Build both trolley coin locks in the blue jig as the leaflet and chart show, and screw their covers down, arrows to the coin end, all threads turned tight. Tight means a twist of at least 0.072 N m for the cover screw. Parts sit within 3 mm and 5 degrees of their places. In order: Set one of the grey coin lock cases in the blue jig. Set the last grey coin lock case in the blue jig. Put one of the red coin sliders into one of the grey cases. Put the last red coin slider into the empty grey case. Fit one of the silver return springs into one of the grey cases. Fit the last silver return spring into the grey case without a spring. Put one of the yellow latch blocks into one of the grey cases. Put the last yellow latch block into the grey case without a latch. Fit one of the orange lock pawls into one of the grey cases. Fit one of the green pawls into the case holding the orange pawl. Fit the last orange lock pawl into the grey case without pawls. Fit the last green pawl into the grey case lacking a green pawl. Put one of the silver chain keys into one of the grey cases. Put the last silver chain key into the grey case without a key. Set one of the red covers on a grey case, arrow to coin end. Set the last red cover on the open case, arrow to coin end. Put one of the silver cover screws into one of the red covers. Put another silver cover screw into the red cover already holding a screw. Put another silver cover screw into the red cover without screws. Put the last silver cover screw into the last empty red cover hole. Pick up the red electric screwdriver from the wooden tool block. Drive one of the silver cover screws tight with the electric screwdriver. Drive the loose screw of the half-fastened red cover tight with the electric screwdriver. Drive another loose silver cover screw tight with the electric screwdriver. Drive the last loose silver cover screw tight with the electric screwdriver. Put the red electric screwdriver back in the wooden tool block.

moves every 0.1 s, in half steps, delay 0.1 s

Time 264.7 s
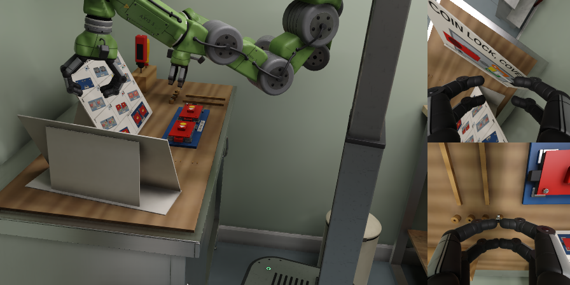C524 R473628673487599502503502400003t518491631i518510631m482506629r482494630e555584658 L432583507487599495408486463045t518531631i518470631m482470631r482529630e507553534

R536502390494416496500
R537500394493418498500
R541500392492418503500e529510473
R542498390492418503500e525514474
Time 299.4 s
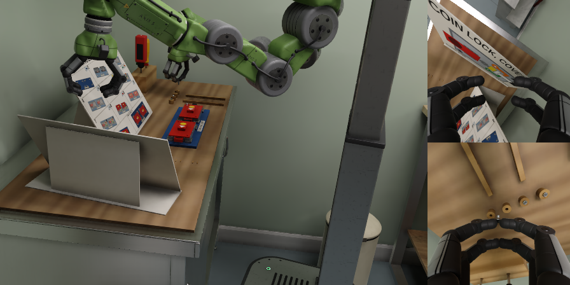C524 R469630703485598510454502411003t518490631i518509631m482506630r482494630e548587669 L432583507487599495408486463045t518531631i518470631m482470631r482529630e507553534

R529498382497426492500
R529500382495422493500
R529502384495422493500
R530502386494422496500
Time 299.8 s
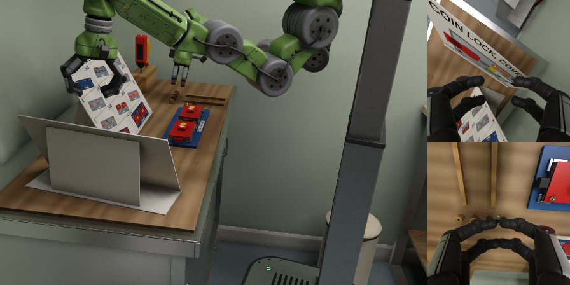C524 R475628676487599501510502401003t518490631i518509631m482506630r482494630e556588658 L432583507487599495408486463045t518531631i518470631m482470631r482529630e507553534

R532500387493422498500
R534498386494420500500
R536498386494422502500
R537500383493424505500
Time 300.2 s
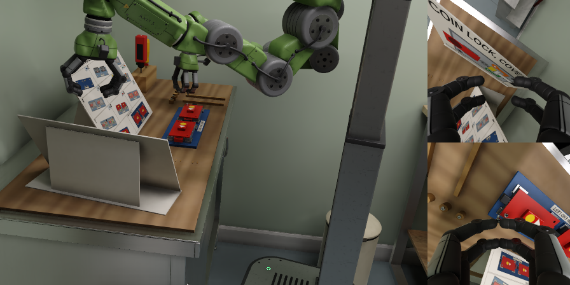C524 R481628652490599491561499421003t518490631i518509631m482506630r482494630e562587652 L432583507487599495408486463045t518531631i518470631m482470631r482529630e507553534

R539502387491432505500
R537506394493438505500
R532512415493452505500
R524522436495466504500
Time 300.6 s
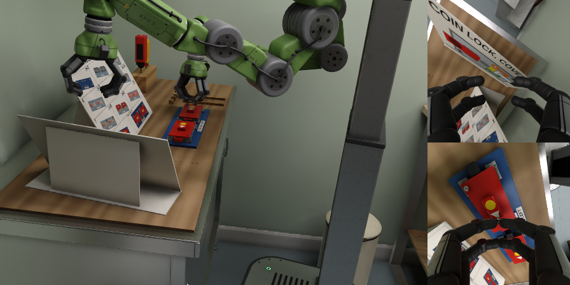C524 R488629629493598484590499457003t518490631i518509631m482506630r482494630e567589647 L432583507487599495408486463045t518531631i518470631m482470631r482529630e507553534

R515528463497480503500
R509526482496488501500
R505516496
hold
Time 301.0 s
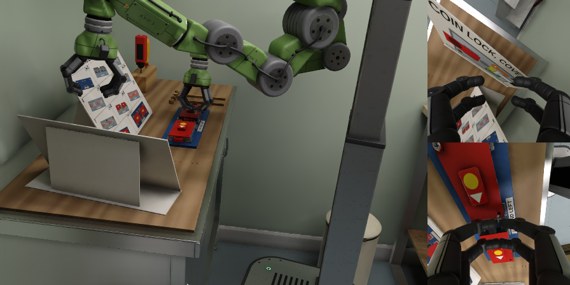C524 R491634622494598480595500470003t518490631i518509631m482506630r482494630e569592646 L432583507487599495408486463045t518531631i518470631m482470631r482529630e507553534

hold
hold
R503500501
hold
R503502503501500502500
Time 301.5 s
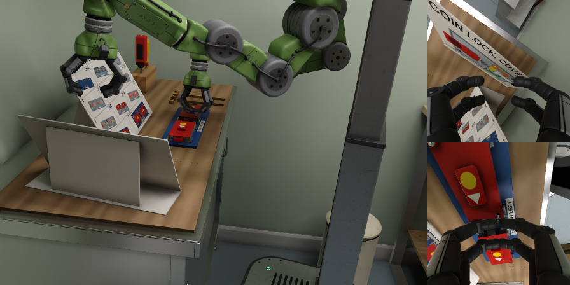C524 R491635622494598480595500470003t518490631i518509631m482506630r482494630e569592646 L432583507487599495408486463045t518531631i518470631m482470631r482529630e507553534

R503502503
R503504501
R503504501
R503504501
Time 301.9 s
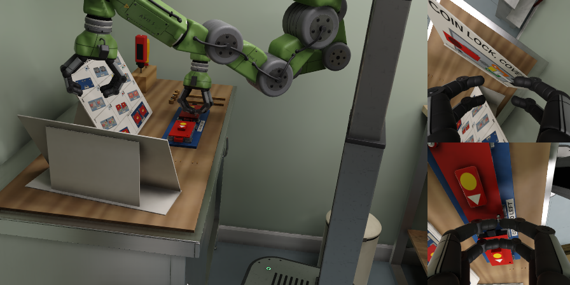C524 R491635622493598480595500470003t518490631i518509631m482506630r482494630e569592646 L432583507487599495408486463045t518531631i518470631m482470631r482529630e507553534

R503502501
hold
R503500501
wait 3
R503500501
R503502501
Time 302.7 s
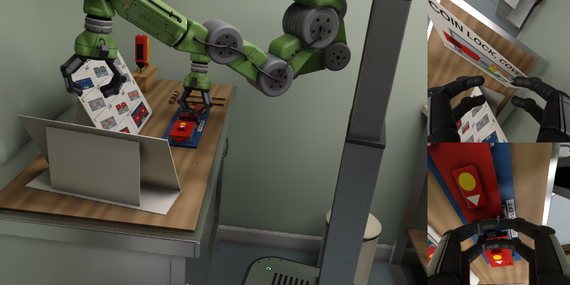C524 R491636622493598480595500470003t518490631i518509631m482506630r482494630e570593646 L432583507487599495408486463045t518531631i518470631m482470631r482529630e507553534

hold
hold
hold
R503500501
R503502501
